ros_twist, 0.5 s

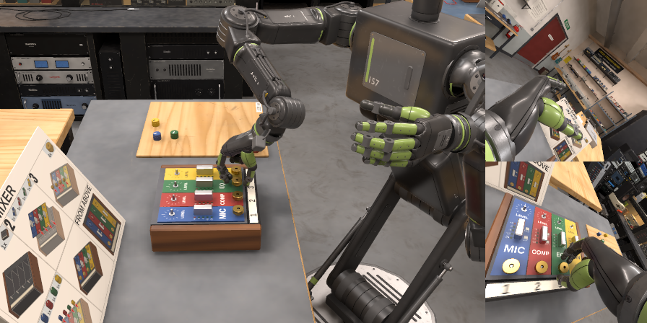R 476 -88 94, 0 0 -100, 53 -85 0, 32, tips 15 23 124, 24 70 126, 6 70 125, -10 40 64, -22 39 56. L 469 257 419, 63 -77 9, -76 -64 -13, 96, tips 15 12 123, 21 -106 124, 4 -106 125, -13 -107 122, -28 -104 102. Base. Camera 1007 710 782, -47 -69 -55, -83 56 2

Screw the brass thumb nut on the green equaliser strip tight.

right_twist: {linear: {x: -0.002, y: 0.001, z: -0.001}, angular: {x: 0.03, y: 0.01, z: 1.96}}
right_gripper: {position: 0.032}
right_thumb: {thumb_x: 0.000, thumb_y: 0.000, thumb_z: 0.000}
right_index: {index_x: 0.000, index_y: 0.000, index_z: 0.000}
right_middle: {middle_x: 0.000, middle_y: 0.000, middle_z: 0.000}
right_ring: {ring_x: 0.000, ring_y: -0.001, ring_z: 0.002}
right_little: {little_x: 0.000, little_y: 0.000, little_z: 0.004}
left_twist: {linear: {x: -0.001, y: -0.001, z: 0.000}, angular: {x: 0.00, y: 0.00, z: 0.00}}
left_gripper: {position: 0.096}
left_thumb: {thumb_x: 0.000, thumb_y: 0.000, thumb_z: 0.000}
left_index: {index_x: 0.000, index_y: 0.000, index_z: 0.000}
left_middle: {middle_x: 0.000, middle_y: 0.000, middle_z: 0.000}
left_ring: {ring_x: 0.000, ring_y: 0.000, ring_z: 0.000}
left_little: {little_x: 0.000, little_y: 0.000, little_z: 0.000}
cmd_vel: {linear: {x: 0.000, y: 0.000}, angular: {z: 0.000}}
